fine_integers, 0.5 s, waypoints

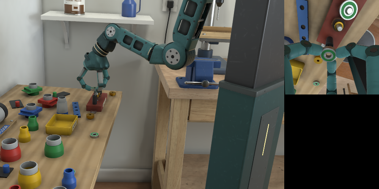R 463 113 79, 0 0 -100, -79 -61 0, 22, tips 0 -27 137, 14 8 136, -13 7 136. Base. Camera -500 880 501, 65 -69 -33, -72 -70 6
46332,11270,7921,28153,-13871,-53,2190,0,-2678,13683,1401,809,13600,-1282,740,13584,0,0,0

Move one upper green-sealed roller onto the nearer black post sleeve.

46349,11248,5944,28168,-13882,-22,679,0,-1979,13284,837,509,13264,-844,476,13268,28,1,0
